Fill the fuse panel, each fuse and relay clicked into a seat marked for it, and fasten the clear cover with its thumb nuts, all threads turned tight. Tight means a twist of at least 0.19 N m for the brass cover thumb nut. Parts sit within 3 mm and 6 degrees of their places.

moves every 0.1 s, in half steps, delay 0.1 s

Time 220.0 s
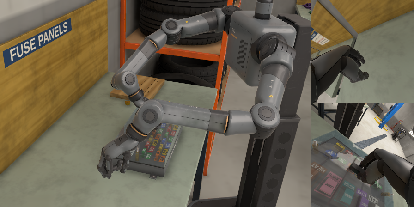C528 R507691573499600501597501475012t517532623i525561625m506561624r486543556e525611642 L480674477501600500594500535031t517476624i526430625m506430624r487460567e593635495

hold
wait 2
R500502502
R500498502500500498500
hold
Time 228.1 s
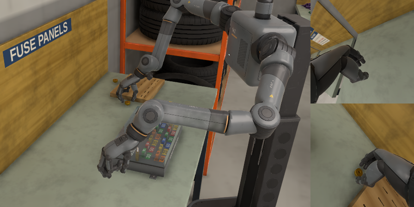C528 R477710665500600500401500485035t517521623i526573624m506573624r487541567e539593711 L480674477500600500594500535031t517476624i526430625m506430624r487460567e593635495

Rt500504500i500496500m500496500
Rt500503500i500496500m500496500
Rt500503500i500496500m500496500
Rt500498500i500501500m500496500
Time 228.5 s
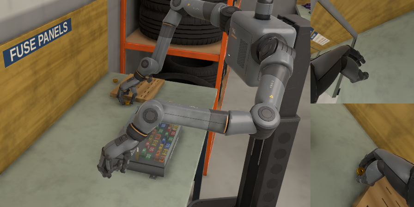C528 R477713664500600500401500485026t517525623i525568624m506568624r487541567e539596711 L480674477500600500594500535031t517476624i526430625m506430624r487460567e592635494

Rm500496500
Rm500495500
Rm500495500
Rt500503500i500499500m500500499
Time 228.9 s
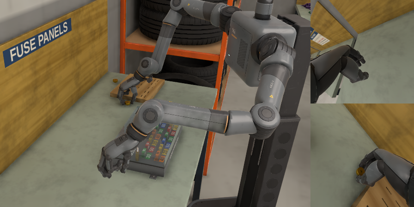C528 R477713664500600500401500485026t517523623i526569624m506563625r487541567e539596711 L480674477500600500594500535031t517476624i526430625m506430624r487460567e592635494

Rt501509499i500497500m500500499r500500498
Rt501508499r500500497
Rm500497499
Rt500505499i500497499m500495499r500500497
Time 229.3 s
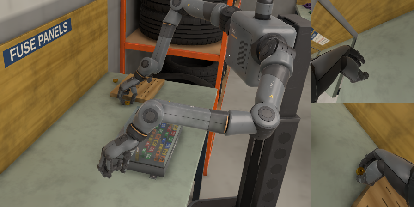C528 R477713664500600500401500485023t517526623i525568625m506564624r487541565e539596711 L480674477500600500594500535031t517476624i526430625m506430624r487460567e592635494

R500498500t500507499i500496499r500500497
R500484500500498500500m500495498
R500464500500496502500t500508498i500496499m500495498r500500497e519484519
R502434498500490502500e536472532
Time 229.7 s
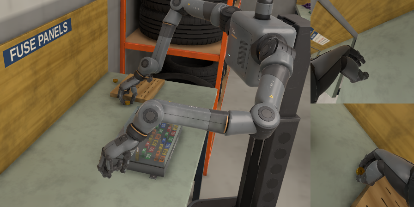C528 R477711664500600500401500484023t517526624i525567624m506563625r487541562e540595712 L480674477500600500594500535031t517476624i526430625m506430624r487460567e592635494

R503410495500480500500t500509498r500500497e545458535
R505400479500474500500t500510498i500496499m500494498r500501497e539448524
R505402459500470500500t500511498i500495499
R507420434500468500500t501512497
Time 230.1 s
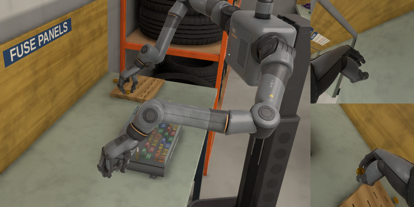C528 R478694662499600500404499472022t517526623i525567624m506563624r487541558e548587718 L480674477500600500594500535031t517476624i526430625m506430624r487460567e592635495

R510440413500468500500m500493497r500501499
R511466399502472500500
R512484394502474498500e452482447
R514494392500476498500e449490442
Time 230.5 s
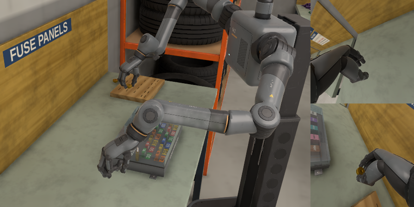C528 R480680644499600500413500450022t517527623i525567624m506563624r486542557e545578713 L480674477500600500594500535031t517476624i526430625m506430624r487460567e592635495

R514498392498476500500e451496439
R514498390498476500500
R512498390500476500500
R514498390500476502500
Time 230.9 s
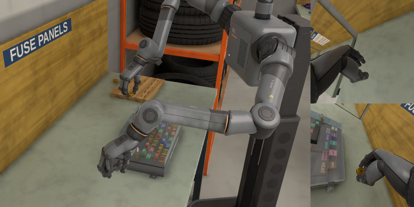C528 R483680620500600500424500435022t517527623i525567624m506563624r486542557e535576699 L480674477500600500594500535031t517476624i526430625m506430624r487460567e593635495

R514498392500478502500
R514500392500478500500
R512498392498476500500
R512498392498476500500e480496408
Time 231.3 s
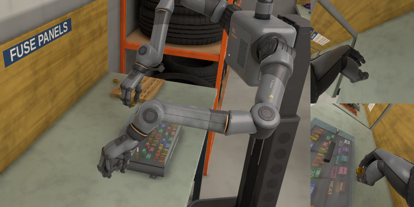C528 R486680596500600501437501422022t517527623i525567624m506563624r486542557e527576682 L480674477500600500594500535031t517476624i526430625m506430624r487460567e593635495

R514498392500478500500
R514498392500478500500
R514498392498476500500
R514498392498476500500
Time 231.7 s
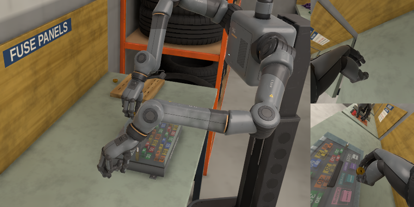C528 R490680572500600501452501412022t517527623i525567624m506563624r486542557e524575659 L480674477500600500594500535031t517476624i526430625m506430624r487460567e593635495

R514498392500478500500
R512498392500478502500
R511502399498478502500
R512510413498480500500e533540417
